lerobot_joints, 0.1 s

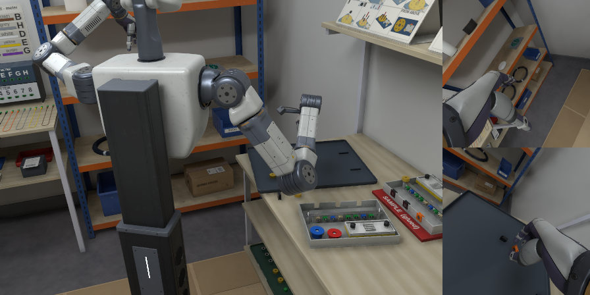R joints -2 33 18 114 44 -81 -11, 467 -400 100, -1 0 -100, 98 19 -1, 9, tips 15 29 124, 15 64 125, 6 43 75, -10 40 66, -21 39 59. L joints 96 57 -58 103 75 -98 40, 551 297 464, 0 0 -100, -100 0 0, 96, tips 15 12 123, 21 -106 124, 4 -106 125, -13 -107 122, -28 -104 102. Torso joints 766. Base. Camera -1025 -497 814, 86 25 -44, 25 -97 -6
{"right_j1.pos": -2.5, "right_j2.pos": 33.1, "right_j3.pos": 18.3, "right_j4.pos": 113.6, "right_j5.pos": 44.0, "right_j6.pos": -81.1, "right_j7.pos": -10.9, "right_grip.pos": 10, "right_thumb_x.pos": 14.8, "right_thumb_y.pos": 29.4, "right_thumb_z.pos": 124.2, "right_index_x.pos": 15.1, "right_index_y.pos": 64.2, "right_index_z.pos": 125.0, "right_middle_x.pos": 6.3, "right_middle_y.pos": 43.5, "right_middle_z.pos": 74.8, "right_ring_x.pos": -9.8, "right_ring_y.pos": 40.1, "right_ring_z.pos": 66.4, "right_little_x.pos": -21.4, "right_little_y.pos": 39.3, "right_little_z.pos": 59.1, "left_j1.pos": 95.5, "left_j2.pos": 57.3, "left_j3.pos": -58.5, "left_j4.pos": 103.2, "left_j5.pos": 74.9, "left_j6.pos": -97.8, "left_j7.pos": 40.2, "left_grip.pos": 100, "left_thumb_x.pos": 15.1, "left_thumb_y.pos": 12.0, "left_thumb_z.pos": 123.1, "left_index_x.pos": 21.1, "left_index_y.pos": -105.7, "left_index_z.pos": 124.2, "left_middle_x.pos": 4.0, "left_middle_y.pos": -106.2, "left_middle_z.pos": 125.3, "left_ring_x.pos": -12.5, "left_ring_y.pos": -106.9, "left_ring_z.pos": 121.5, "left_little_x.pos": -28.1, "left_little_y.pos": -104.4, "left_little_z.pos": 102.2, "t1.pos": 765.8, "forward.pos": 0.0, "left.pos": 0.0, "turn_left.pos": 0.0}

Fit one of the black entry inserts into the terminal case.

{"right_j1.pos": 2.2, "right_j2.pos": 30.8, "right_j3.pos": 11.7, "right_j4.pos": 107.9, "right_j5.pos": 38.9, "right_j6.pos": -76.8, "right_j7.pos": -10.1, "right_grip.pos": 10, "right_thumb_x.pos": 14.5, "right_thumb_y.pos": 28.9, "right_thumb_z.pos": 124.3, "right_index_x.pos": 14.8, "right_index_y.pos": 64.8, "right_index_z.pos": 125.0, "right_middle_x.pos": 6.0, "right_middle_y.pos": 43.5, "right_middle_z.pos": 75.1, "right_ring_x.pos": -9.8, "right_ring_y.pos": 40.2, "right_ring_z.pos": 66.7, "right_little_x.pos": -21.2, "right_little_y.pos": 39.3, "right_little_z.pos": 59.1, "left_j1.pos": 95.5, "left_j2.pos": 57.5, "left_j3.pos": -58.4, "left_j4.pos": 103.4, "left_j5.pos": 75.0, "left_j6.pos": -97.8, "left_j7.pos": 40.3, "left_grip.pos": 100, "left_thumb_x.pos": 15.1, "left_thumb_y.pos": 12.0, "left_thumb_z.pos": 123.1, "left_index_x.pos": 21.1, "left_index_y.pos": -105.7, "left_index_z.pos": 124.2, "left_middle_x.pos": 4.0, "left_middle_y.pos": -106.2, "left_middle_z.pos": 125.3, "left_ring_x.pos": -12.5, "left_ring_y.pos": -106.9, "left_ring_z.pos": 121.5, "left_little_x.pos": -28.1, "left_little_y.pos": -104.4, "left_little_z.pos": 102.2, "t1.pos": 765.8, "forward.pos": 0.1, "left.pos": -0.1, "turn_left.pos": 0.0}
